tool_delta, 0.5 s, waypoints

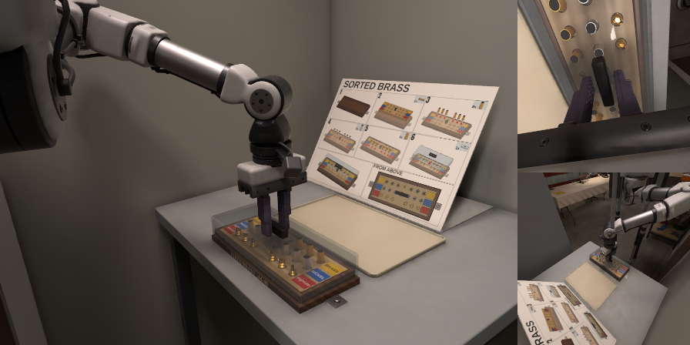R 10 306 619, 0 100 0, -84 0 -54, 26. Base. Camera 374, -2 32 95, 100 6 0

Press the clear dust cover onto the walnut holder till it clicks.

R500500470500500500524 B499500500
